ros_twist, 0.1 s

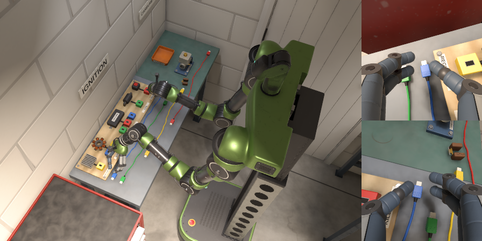R 574 -324 75, -1 -72 -69, -94 -23 25, 22, tips 0 -20 146, 12 19 147, -12 19 147. L 585 244 76, 1 72 -69, 93 -26 -25, 21, tips 0 20 146, 12 -18 146, -12 -18 146. Base. Camera 88 824 1631, 16 -52 -84, -92 -38 6

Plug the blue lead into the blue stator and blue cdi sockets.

right_twist: {linear: {x: 0.009, y: -0.002, z: -0.188}, angular: {x: 0.00, y: 0.00, z: 0.00}}
right_gripper: {position: 0.022}
right_thumb: {thumb_x: 0.000, thumb_y: 0.000, thumb_z: 0.000}
right_index: {index_x: 0.000, index_y: 0.000, index_z: 0.000}
right_middle: {middle_x: 0.000, middle_y: 0.000, middle_z: 0.000}
left_twist: {linear: {x: -0.004, y: 0.000, z: -0.186}, angular: {x: 0.00, y: 0.01, z: 0.09}}
left_gripper: {position: 0.022}
left_thumb: {thumb_x: 0.000, thumb_y: 0.000, thumb_z: 0.000}
left_index: {index_x: 0.000, index_y: 0.000, index_z: 0.000}
left_middle: {middle_x: 0.000, middle_y: 0.000, middle_z: 0.000}
cmd_vel: {linear: {x: 0.000, y: 0.000}, angular: {z: 0.00}}
